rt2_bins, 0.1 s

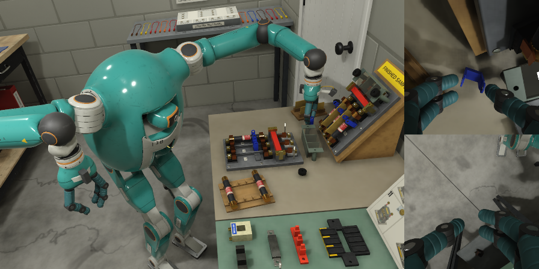R 330 -405 173, 0 0 -100, -5 100 0, 17, tips 0 -17 145, 12 16 146, -12 16 147. L 512 399 49, 0 0 -100, 29 -96 0, 32, tips 0 25 145, 12 -24 147, -12 -24 147. Base. Camera 964 -596 772, -59 56 -59, 74 66 -11

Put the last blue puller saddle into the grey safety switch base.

0 128 128 128 128 128 128 222 128 128 128 128 128 128 128 128 128 128 128 128 128 128 128 209 128 128 128 128 128 128 128 128 128 128 128 128
